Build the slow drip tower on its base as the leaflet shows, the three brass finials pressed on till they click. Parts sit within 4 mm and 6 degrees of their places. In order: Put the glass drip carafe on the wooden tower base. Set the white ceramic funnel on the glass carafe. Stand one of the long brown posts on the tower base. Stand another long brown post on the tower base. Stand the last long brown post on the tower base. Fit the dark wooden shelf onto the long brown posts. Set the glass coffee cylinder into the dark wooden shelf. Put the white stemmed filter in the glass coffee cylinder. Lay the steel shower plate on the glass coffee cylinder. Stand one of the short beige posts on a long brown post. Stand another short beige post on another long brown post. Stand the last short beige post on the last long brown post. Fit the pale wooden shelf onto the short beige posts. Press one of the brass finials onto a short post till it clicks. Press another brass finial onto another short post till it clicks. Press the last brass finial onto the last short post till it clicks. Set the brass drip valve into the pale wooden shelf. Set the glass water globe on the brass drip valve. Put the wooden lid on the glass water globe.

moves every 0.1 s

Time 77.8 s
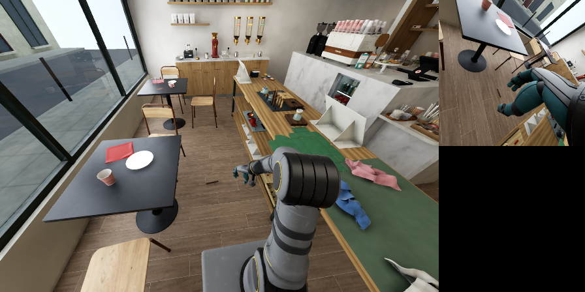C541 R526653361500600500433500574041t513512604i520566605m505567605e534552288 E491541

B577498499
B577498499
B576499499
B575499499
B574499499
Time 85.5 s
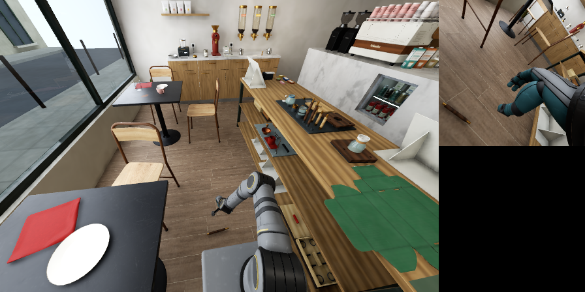C541 R499736368500600500476500597042t513512604i520566605m505567605e537617328 E491541

R501526500e500526500
R500524500e500525500
R500524500e500524500
R500525500e500525500
R500526500e500526500
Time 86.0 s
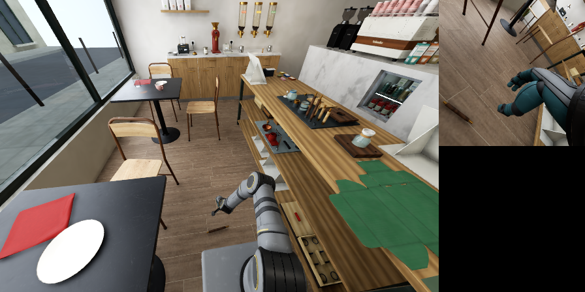C541 R499736368500600500476500597042t513512604i520566605m505567605e537617328 E491541

R500526500e500526500
R500527500e500527500
R500527500e500527500
R500527500e500528500
R500525501e501526500
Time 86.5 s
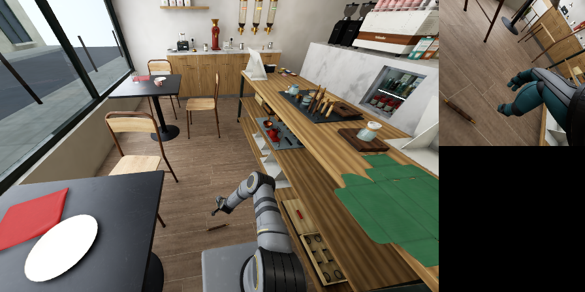C541 R499736368500600500476500597042t513512604i520566605m505567605e537617328 E491541

R500526501e500527500
R501525500e501525500
R501523500e501523500
R501518500e500518501
R500513500e501512500
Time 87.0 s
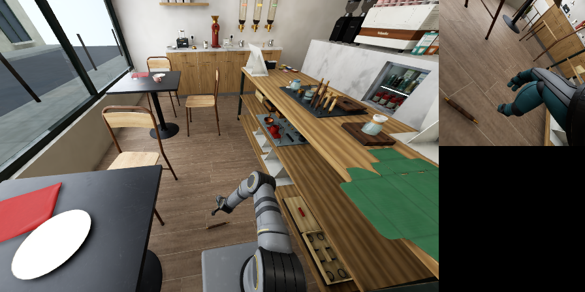C541 R499735368500600500476500597042t513512604i520566605m505567605e538616328 E491541

hold
R500503500
hold
hold
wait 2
R500502500
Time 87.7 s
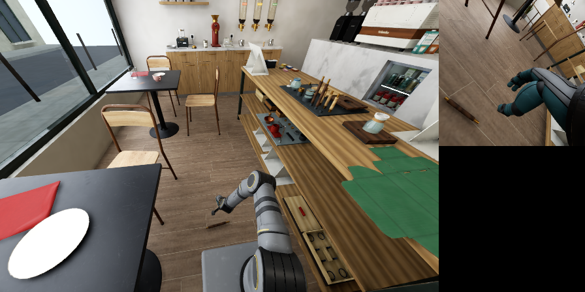C541 R499735368500600500476500597042t513512604i520566605m505567605e538617328 E491541

R500505500e500505500
R500510500e500510500
R500515500e500516500
R500520500e500520500
R500526500e500526500
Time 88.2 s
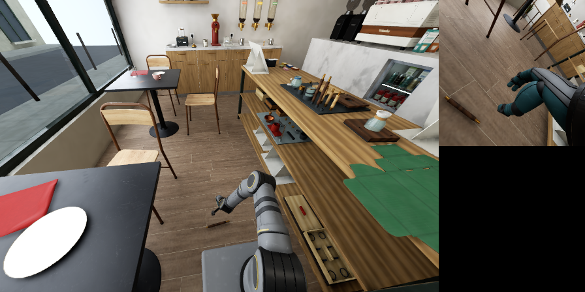C541 R499735368500600500476500597042t513512604i520566605m505567605e537617328 E491541

R500531500e500531500
R500533500e500533500
R500532500e500532500
R500531500e500531500
R501529500e500529500
